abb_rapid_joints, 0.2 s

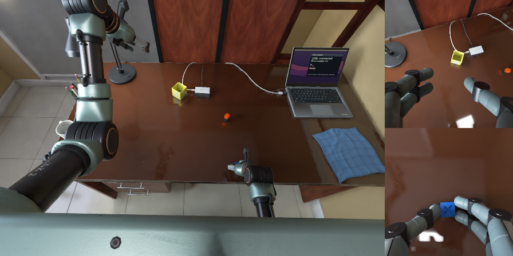R joints -22 -7 104 -3 -54 83, 401 -198 773, 47 3 -88, 7 -100 0, 17, tips 0 -19 146, 12 16 147, -12 16 147. L joints 45 2 88 14 -102 74, 688 200 1152, 50 -21 -84, -37 -93 0, 43, tips 0 30 145, 12 -29 147, -12 -30 147. Torso joints 809. Camera 121 1 1555, 51 1 -86, 2 -100 0
T_ROB_R: MoveAbsJ [-21.7,-6.8,104.0,-3.1,-54.0,83.0], vmax, fine, tool0;
T_ROB_R: g_MoveTo 17.5;
T_ROB_R: Set_thumb [0.0,-18.9,145.8];
T_ROB_R: Set_index [11.5,15.7,147.1];
T_ROB_R: Set_middle [-11.5,15.8,147.0];
T_ROB_L: MoveAbsJ [45.2,1.7,88.5,13.8,-102.2,74.1], vmax, fine, tool0;
T_ROB_L: g_MoveTo 43.0;
T_ROB_L: Set_thumb [0.0,30.4,145.3];
T_ROB_L: Set_index [11.5,-29.3,147.0];
T_ROB_L: Set_middle [-11.5,-30.0,146.8];
Set_torso [809.1];

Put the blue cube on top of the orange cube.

T_ROB_R: MoveAbsJ [-20.9,-6.0,106.0,-1.0,-56.9,81.0], vmax, fine, tool0;
T_ROB_R: g_MoveTo 2.5;
T_ROB_R: Set_thumb [0.0,-14.7,144.6];
T_ROB_R: Set_index [11.5,12.7,146.0];
T_ROB_R: Set_middle [-11.5,14.7,146.2];
T_ROB_L: Set_thumb [0.0,30.6,146.1];
T_ROB_L: Set_index [11.5,-29.4,146.9];
T_ROB_L: Set_middle [-11.5,-29.7,146.7];
